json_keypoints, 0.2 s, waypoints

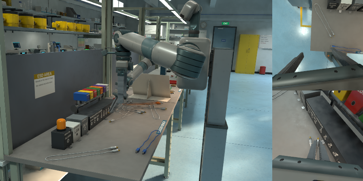R 612 -142 871, 32 46 -83, 81 -58 -1, 13. L 334 499 1148, 0 0 -100, 20 -98 0, 128. Base. Camera 20 1524 1405, 23 -95 -21, -97 -24 4
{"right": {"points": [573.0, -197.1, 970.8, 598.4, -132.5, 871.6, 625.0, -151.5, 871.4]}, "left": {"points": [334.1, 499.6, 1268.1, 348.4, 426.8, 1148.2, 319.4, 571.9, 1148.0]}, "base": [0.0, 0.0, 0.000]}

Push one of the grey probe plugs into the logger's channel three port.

{"right": {"points": [527.7, -177.4, 958.1, 591.9, -153.9, 859.0, 596.1, -173.6, 859.0]}, "left": {"points": [333.7, 499.1, 1268.0, 348.1, 426.2, 1148.2, 320.3, 571.6, 1147.8]}}
